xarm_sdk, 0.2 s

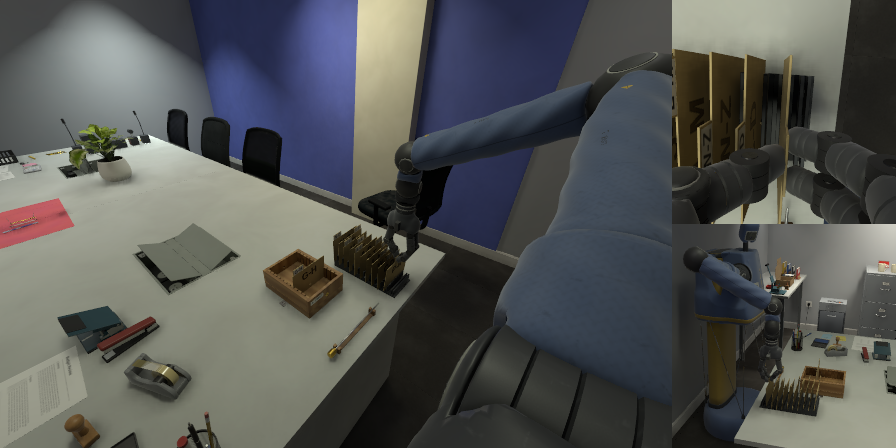R 518 -772 895, 0 0 -100, -100 -9 0, 0, tips 0 -8 176, 15 10 178, -15 10 177. Base. Head -44 31. Camera 119 -74 1489, 61 -60 -52, -70 -72 0
arm.set_servo_cartesian([518.4, -772.4, 895.5, -180.0, -0.1, -84.6])
arm.set_gripper_position(0)
arm.move_thumb(0.0, -8.4, 175.9)
arm.move_index(15.2, 9.6, 177.5)
arm.move_middle(-15.2, 9.6, 177.3)
base.move(0.0, 0.0, 0.0)
head.move(-44.3, 30.7)

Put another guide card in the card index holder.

arm.set_servo_cartesian([518.3, -771.3, 944.0, -180.0, -0.1, -84.6])
arm.move_thumb(0.0, 20.0, 158.9)
arm.move_index(15.2, -11.8, 166.5)
arm.move_middle(-15.2, -11.2, 166.7)
head.move(-44.2, 30.7)
